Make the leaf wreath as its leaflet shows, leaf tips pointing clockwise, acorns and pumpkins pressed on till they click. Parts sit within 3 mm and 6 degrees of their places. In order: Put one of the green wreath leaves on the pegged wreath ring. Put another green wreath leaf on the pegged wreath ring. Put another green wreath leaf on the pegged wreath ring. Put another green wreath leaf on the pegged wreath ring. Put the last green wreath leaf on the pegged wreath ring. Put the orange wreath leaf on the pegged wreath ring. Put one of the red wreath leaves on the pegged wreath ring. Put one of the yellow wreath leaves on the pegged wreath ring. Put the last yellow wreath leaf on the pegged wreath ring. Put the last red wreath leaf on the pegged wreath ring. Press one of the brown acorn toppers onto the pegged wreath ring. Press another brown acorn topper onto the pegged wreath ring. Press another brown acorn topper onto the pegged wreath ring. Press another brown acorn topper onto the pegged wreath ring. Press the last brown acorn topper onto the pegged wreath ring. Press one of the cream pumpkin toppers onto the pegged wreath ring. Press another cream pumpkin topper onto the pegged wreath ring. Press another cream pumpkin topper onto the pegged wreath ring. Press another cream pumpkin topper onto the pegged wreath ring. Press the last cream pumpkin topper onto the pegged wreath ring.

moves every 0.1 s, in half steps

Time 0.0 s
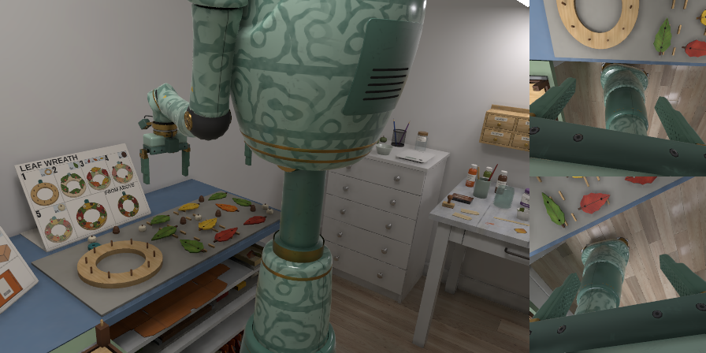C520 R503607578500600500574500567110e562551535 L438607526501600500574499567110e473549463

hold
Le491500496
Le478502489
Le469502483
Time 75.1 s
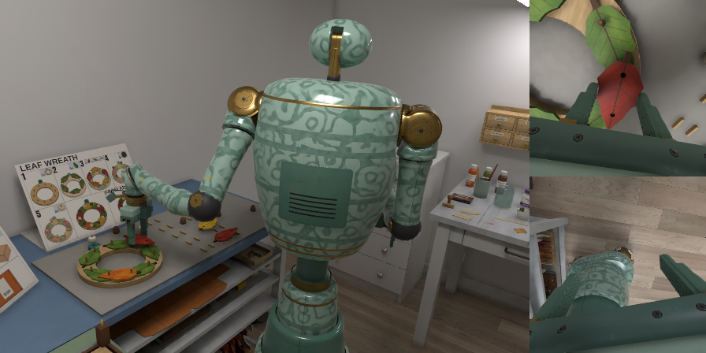C520 R616692606500600501597500475110e613637534 L406675556501600499533501594054e465622516

L502516500
L502520500
L500518500
L500512500
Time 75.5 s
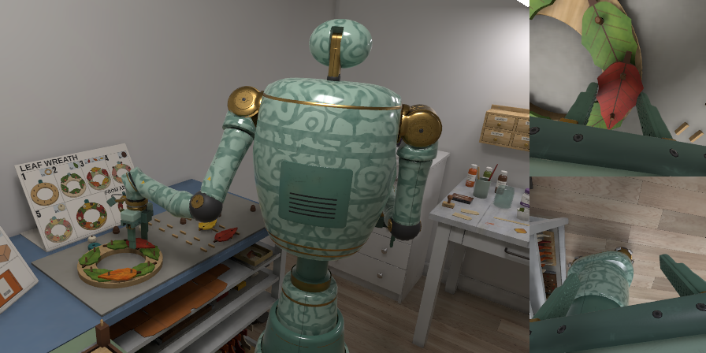C520 R616692606500600501597500475110e613637534 L406679556501600499533501594054e466623517

hold
hold
L500500498500498500511
hold
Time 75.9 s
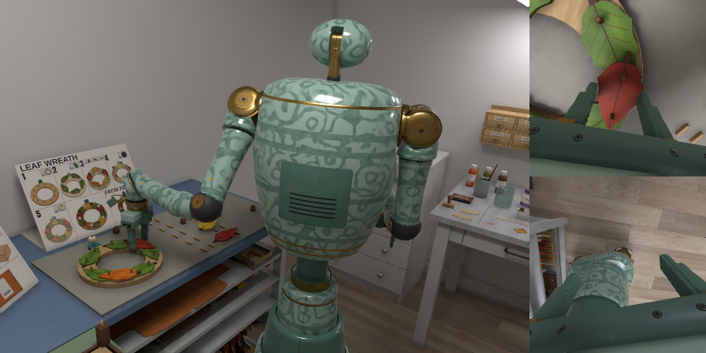C520 R616692606500600501597500475110e613637534 L406679556501600499532501595065e466623517

L500500500500500500500
hold
hold
hold
L500478502
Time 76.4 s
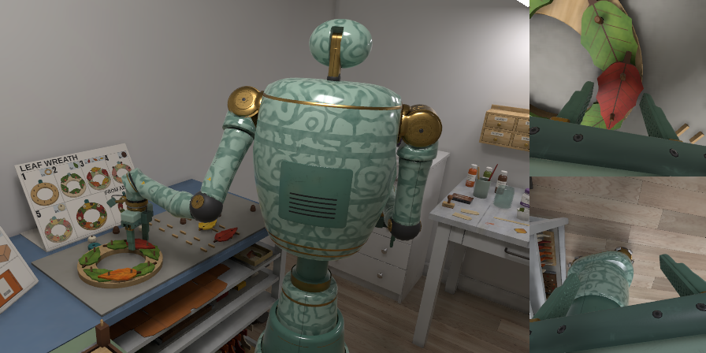C520 R616692606500600501597500475110e613637534 L406679556501600499532501595065e466623518

L502456511500504500500
L509450541500522500500e479492503
L520460574500542498500e469498519
L527474595500556498500e466502529
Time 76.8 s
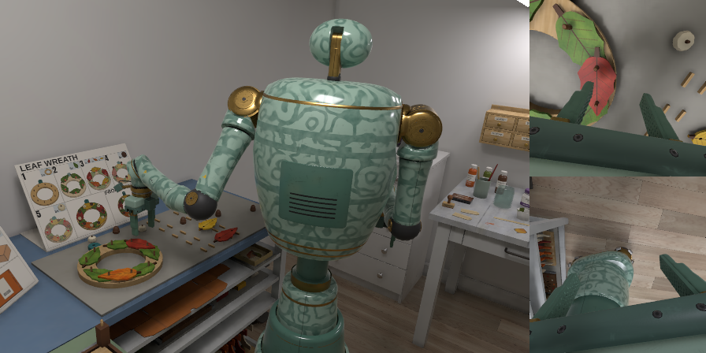C520 R616692606500600501597500475110e613637534 L408670567501600499551500586065e462622518

L537488597500564498500e469506534
L546494595500566500500e477508536
L555498591500566500500e483510537
L563498583500566498500e488510534
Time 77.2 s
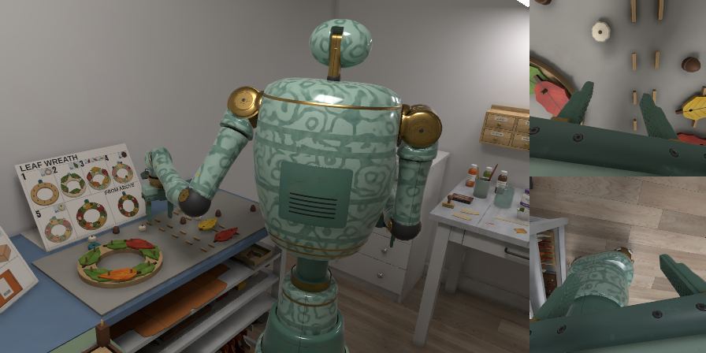C520 R616692606500600501597500475110e613637534 L418669586500600498585501553065e456623526

L572500578502566499500e492510533
L581500568502566499500e498510528
L587500559500566498500e500510525
L591502550500566498500e505510522
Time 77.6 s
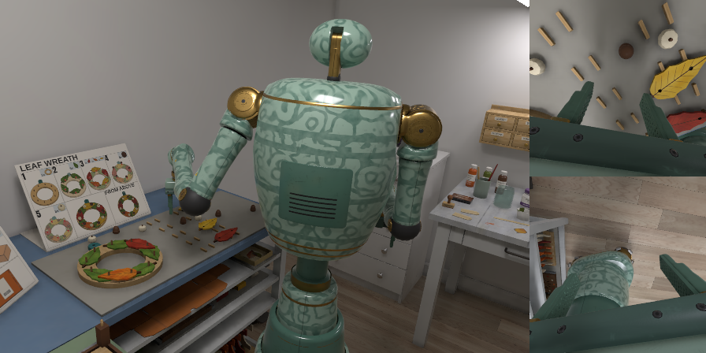C520 R616692606500600501597500475110e613637534 L435669600501600499600500507065e456625532

L595508541500566500500e510512519
L593520532502564499500e519514515
L585532522500560498500e522516509
L560538514500544498500
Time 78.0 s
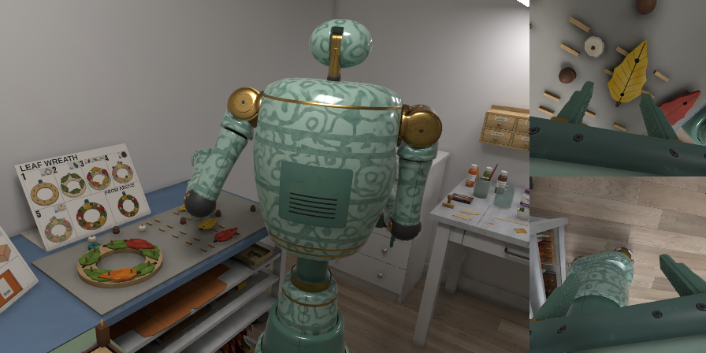C520 R616692606500600501597500475110e613637534 L454674606500600499593499463065e459628535

L534538506500526498500
L512524501500512500500
L502510499
hold
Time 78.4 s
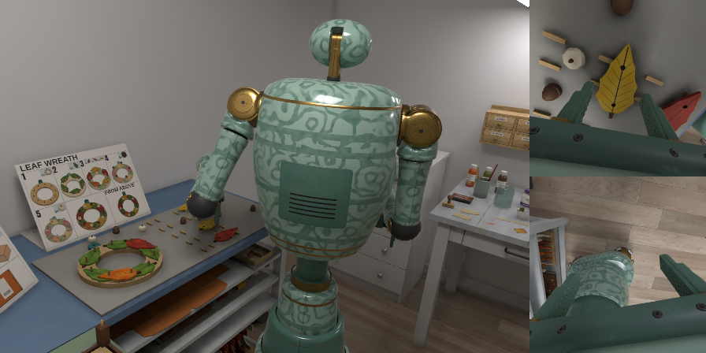C520 R616692606500600501597500475110e613637534 L457678607500600499590499455065e461629535

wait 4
L498498500
hold
hold
hold
L502510500502498499500
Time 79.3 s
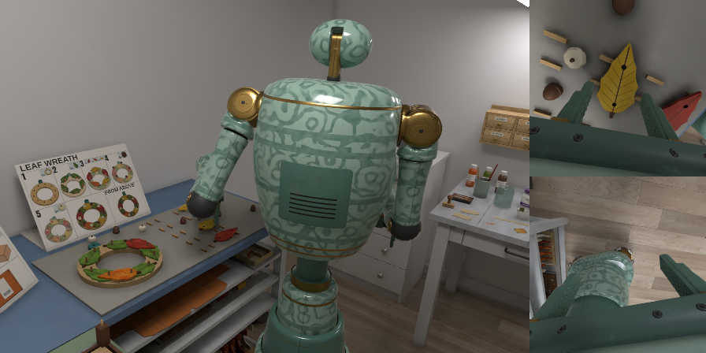C520 R616692606500600501597500475110e613637534 L456678607500600499590499456065e460629535

L502520500
L502522500
L502516500
L502510500
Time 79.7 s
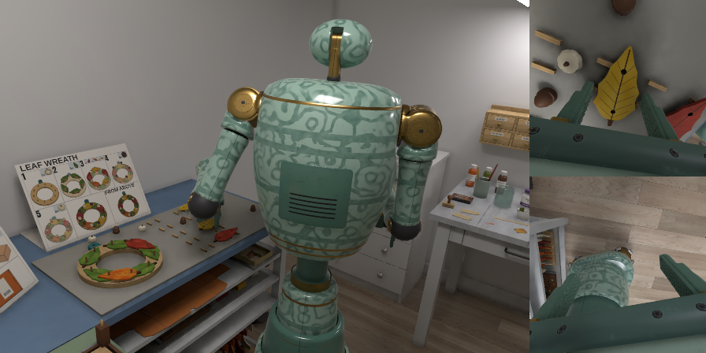C520 R616692606500600501597500475110e613637534 L457682607501600500590499456065e461629535

hold
L500502498
hold
L500500500500500500460
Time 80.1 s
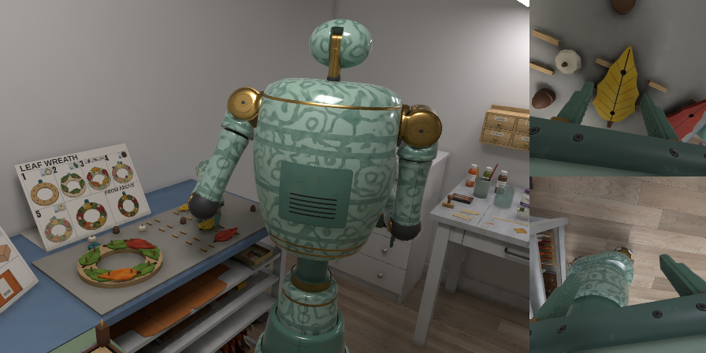C520 R616692606500600501597500475110e613637534 L457683607501600500590499456064e462629535

L500498500500500500460
L500498500500500500460
L498500500500500500490
L500500500500500500490
L500500500500500500490
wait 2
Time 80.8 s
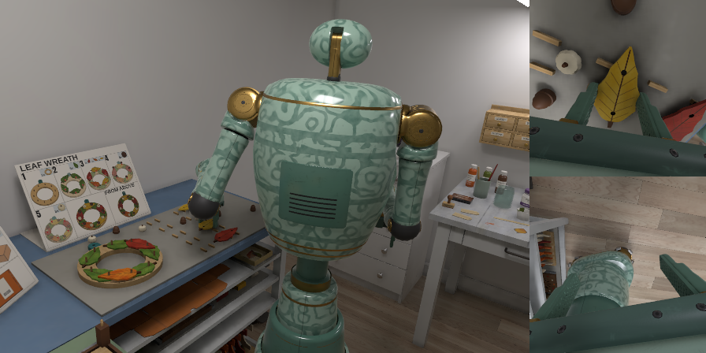C520 R616692606500600501597500475110e613637534 L457683607501600500590499456054e462629535

hold
hold
L500478498
L495456497e494496501
L471440493500502500500e477488501
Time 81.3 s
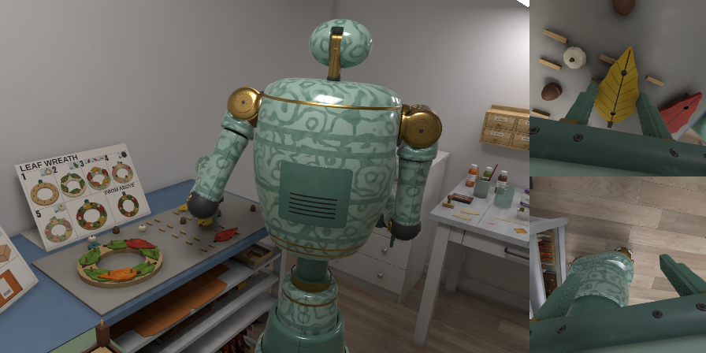C520 R616692606500600501597500475110e613637534 L456677606501600500590499456054e461629535

L441440488500504500500e458478496
L416454480500506500500e453472491
L402474473498506500500e460474485
L397488466498506500500e472476481
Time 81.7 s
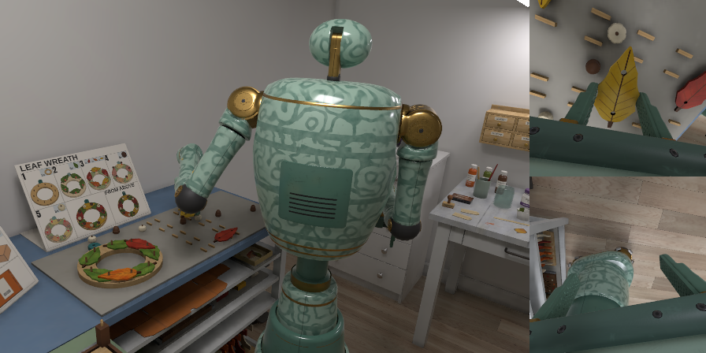C520 R616692606500600501597500475110e613637534 L438669602502600500588498453054e453624532

L397494459500506502500e480480481
L400498454500506502500e487482478
L401500448500506502500e486484480
L405500443500506502500e489482479
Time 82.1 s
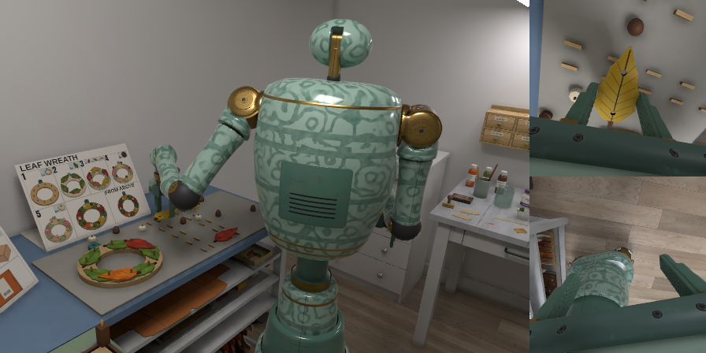C520 R616692606500600501597500475110e613637534 L417668592502600499586498449054e449620529

L408500435500506502500e490484479
L414500430500506502500e493484478
L419500426500506502500e495484478
L422500420500506502500e495484478
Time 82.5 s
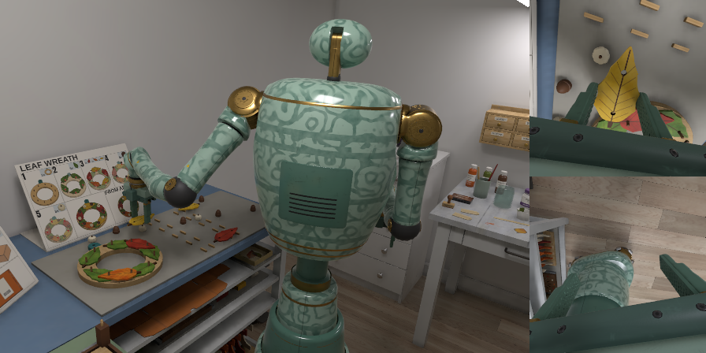C520 R616692606500600501597500475110e613637534 L399668578502600500584499445054e447616524

L427500415500504502500e495484478
L433502410500504502500e497484479
L437502407500506502500e496484481
L444508405498506501500e498486483
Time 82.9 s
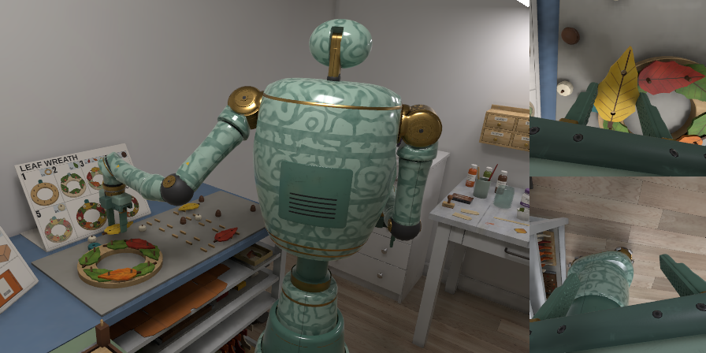C520 R616692606500600501597500475110e613637534 L385669559501600500581499442054e445613520

L451514410498506501500
L466524435
L482528461
L494520482
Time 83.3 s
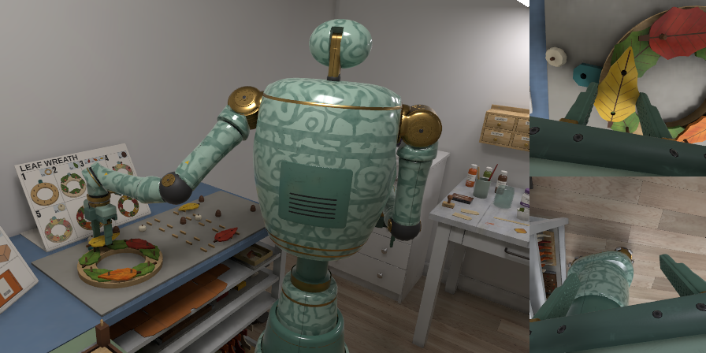C520 R616692606500600501597500475110e613637534 L379673547501600500580499440054e444611519

L499508494
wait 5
L502500500
hold
hold
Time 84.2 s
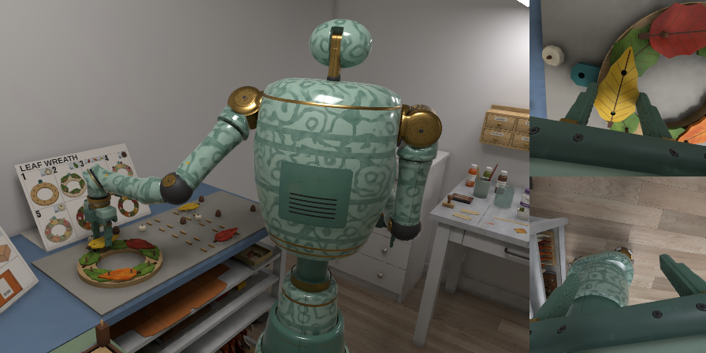C520 R616692606500600501597500475110e613637534 L380674547501600499580499440054e445611519

hold
L498502501
L498506501502502500500
L500508500
L500510498
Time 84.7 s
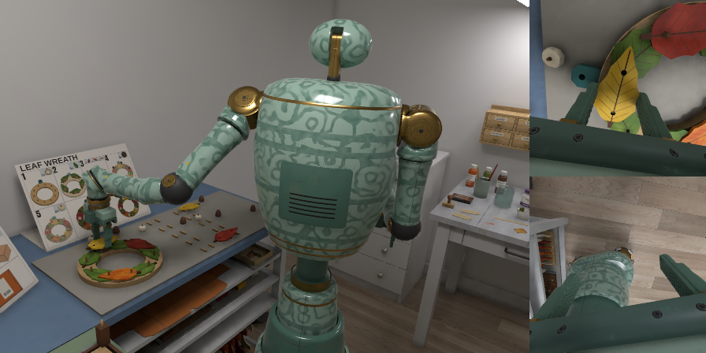C520 R616692606500600501597500475110e613637534 L379675547501600500580499440054e445612520

L500516500
L500520500
L500518500
L500510500
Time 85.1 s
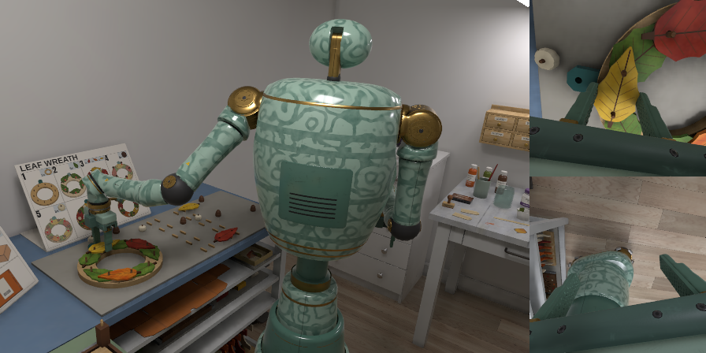C520 R616692606500600501597500475110e613637534 L379679547501600500580499439054e445613521

L500504500
hold
hold
L500500500500500500511
hold
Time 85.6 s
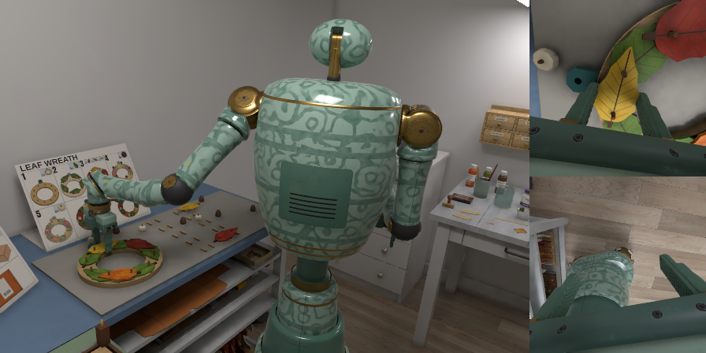C520 R616692606500600501597500475110e613637534 L379679547501600500580499440056e445613521

hold
hold
hold
L500500500
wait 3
L501476502
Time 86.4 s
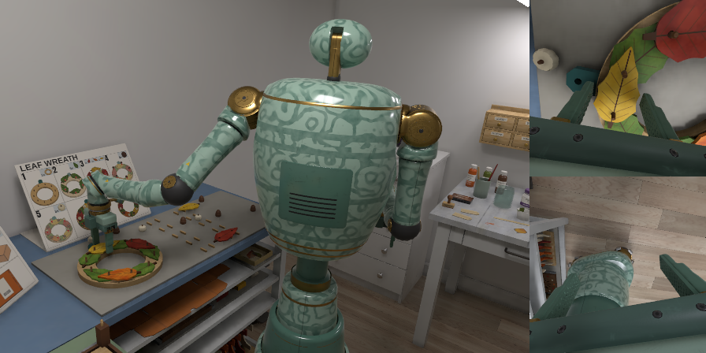C520 R616692606500600501597500475110e613637534 L379679547501600500580499440065e445613521

L506454510
L520448536e504496491
L536458566e506504501
L547474589498500500500e503510513
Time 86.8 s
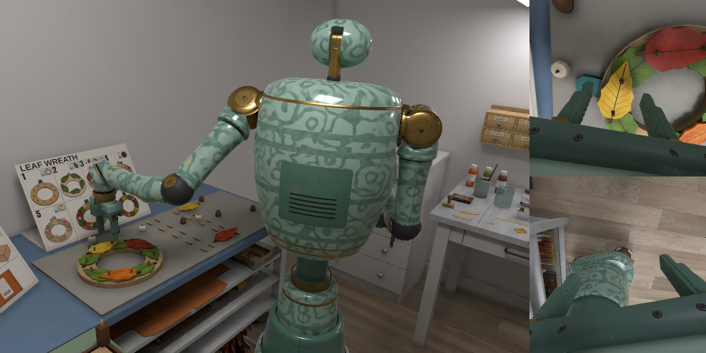C520 R616692606500600501597500475110e613637534 L383670554500600500580500440065e446612519

L551488596498500501500e499514520
L553494599498500501500e496516528
L553498599e492516535
L553500599498500500500e490514541
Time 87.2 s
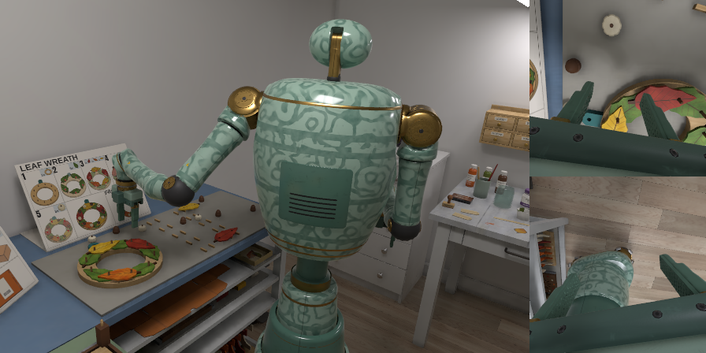C520 R616692606500600501597500475110e613637534 L394668574499600498580500440065e445615524

L553500597e489512547
L551498596498500500500e488512551
L551498598
L551500596500500502500
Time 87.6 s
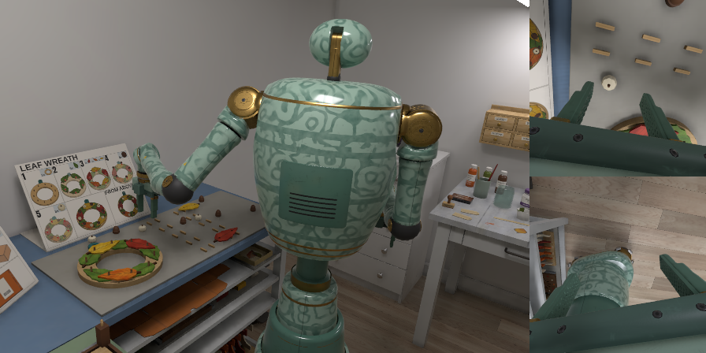C520 R616692606500600501597500475110e613637534 L404669595498600496580499440065e442618535

L551500596500500502500e489510565
L551498596e491510572
L551498596498498500500e494506577
L551498596498498501500e497504582
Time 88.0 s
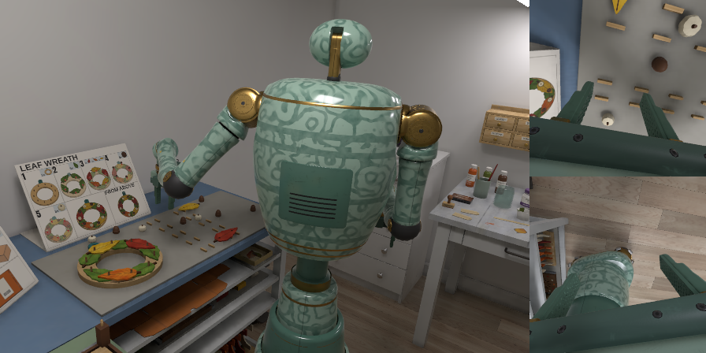C520 R616692606500600501597500475110e613637534 L415669615497600495580499440065e440619550

L551498596e503504583
L551500596e509504584
L552506594500500500500e516502588
L549520590498500501500e527502586
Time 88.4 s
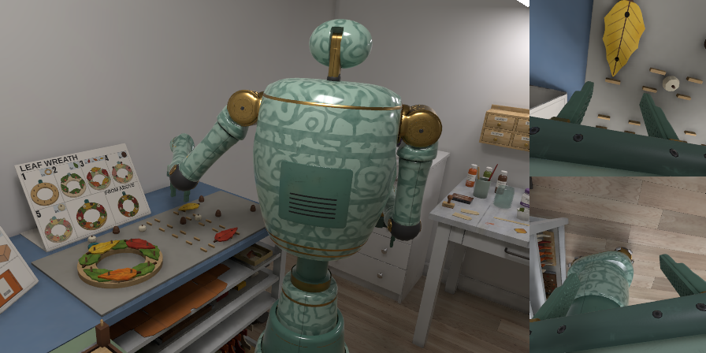C520 R616692606500600501597500475110e613637534 L426669635496600493580499440065e442620568

L543532580e533502578
L529540552
L514540526
L504526507
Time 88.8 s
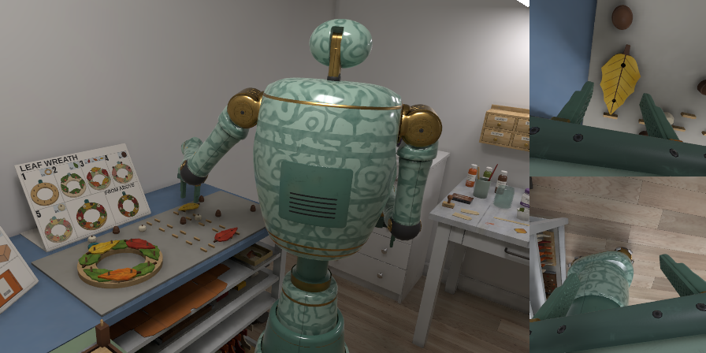C520 R616692607500600501597500475110e613637534 L432677647495600492580499441065e447620580

L502510500
hold
hold
hold
hold
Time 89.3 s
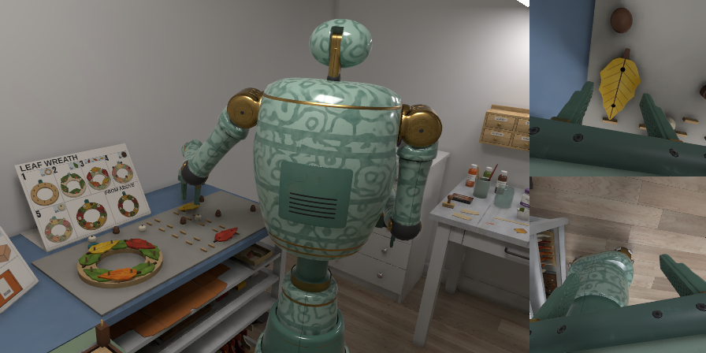C520 R616692606500600501597500475110e613637534 L432678647495600492580499440065e448620580

L500512500
L500524498
L500526498
L500520498
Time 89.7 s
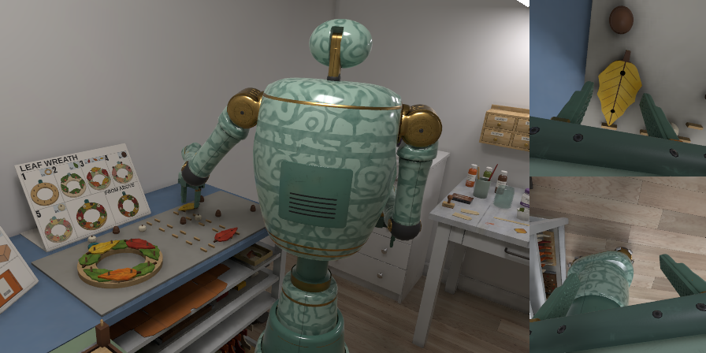C520 R616692606500600501597500475110e613637534 L432682647496600492580499440065e448621580

L500512498
hold
L500502500500500502500
L500500500500500502460
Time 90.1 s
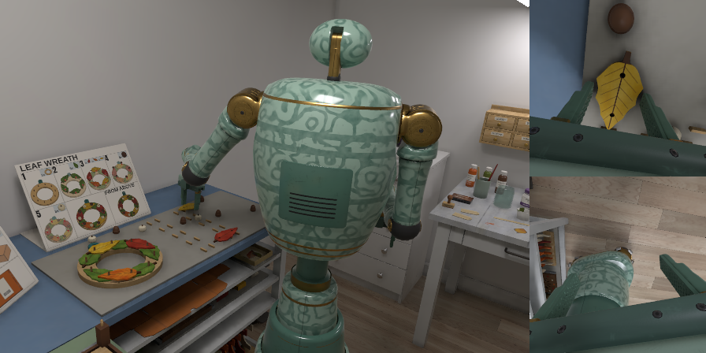C520 R616692606500600501597500475110e613637534 L433684647495600492580499440065e449621580

L500498500500500500460
L500498500500500500460
L498500500500500500490
L500500500500500500490
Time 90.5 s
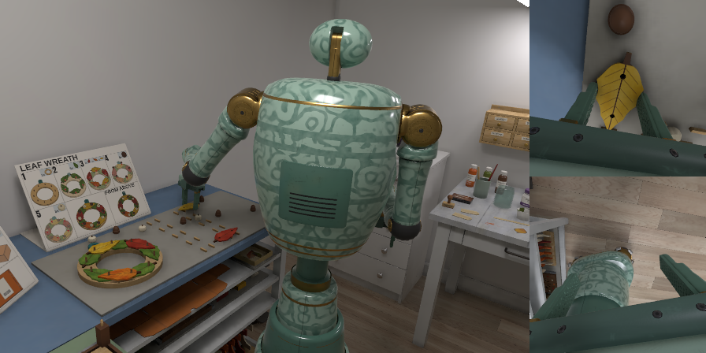C520 R616692606500600501597500475110e613637534 L432684647495600492580499440054e449621581

L500498500500500500490
hold
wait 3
L499478498
L497454493
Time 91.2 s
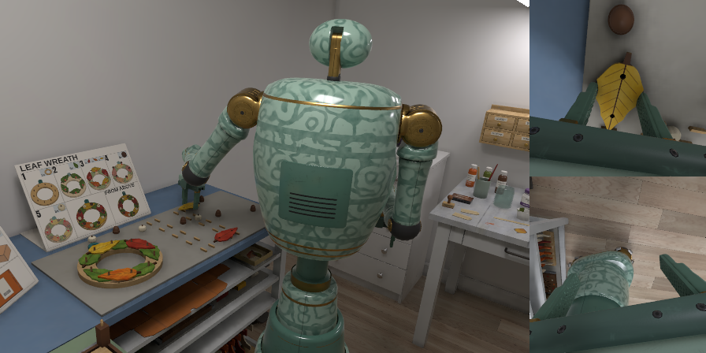C520 R616692606500600501597500475110e613637534 L432682647495600492580499440054e448621580

L488436473502496500500
L478434446502490500500
L468450418500486498500e475502424
L461472403500484498500e482502411
